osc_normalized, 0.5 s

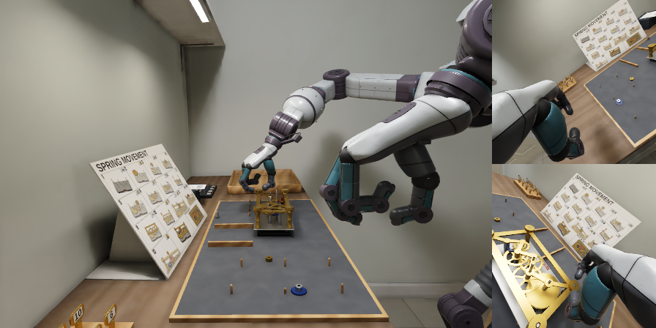R 783 -164 91, -1 0 -100, 93 37 -1, 15, tips 24 33 134, 26 83 135, 9 54 93. L 635 473 208, 0 0 -100, -100 9 0, 19, tips 25 -31 133, 25 -85 136, 9 -55 92. Base. Camera 794 851 357, 3 -99 -16, -100 -2 -3

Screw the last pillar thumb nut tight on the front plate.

[-0.006, 0.001, -0.021, 0.000, 0.000, 0.000, 0.86, 0.000, 0.032, 0.000, 0.001, -0.033, 0.001, 0.000, 0.000, 0.000, 0.000, 0.000, 0.000, 0.000, 0.000, 0.000, 0.69, 0.000, 0.000, 0.000, 0.000, 0.000, 0.000, 0.000, 0.000, 0.000, 0.000, 0.000, 0.000]
